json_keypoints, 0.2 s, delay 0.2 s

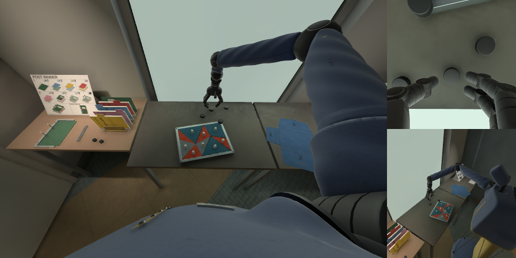R 893 -244 55, 0 1 -100, 17 98 1, 50, tips 0 -37 177, 15 36 178, -15 35 178. Base. Camera 132 -14 768, 60 -6 -80, -11 -99 0
{"arm": {"points": [893.1, -244.6, 174.9, 886.7, -278.1, 54.7, 898.7, -209.6, 55.2], "thumb": [0.0, -36.6, 176.5], "index": [15.2, 35.6, 178.2], "middle": [-15.2, 35.3, 178.2]}, "base": [0.0, 0.0, 0.000]}

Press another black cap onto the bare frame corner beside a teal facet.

{"arm": {"points": [892.4, -245.5, 173.8, 885.9, -278.9, 53.6, 898.0, -210.4, 54.0], "thumb": [0.0, -36.4, 176.5], "index": [15.2, 35.7, 178.1], "middle": [-15.2, 35.2, 178.1]}, "base": [0.0, 0.0, -0.001]}
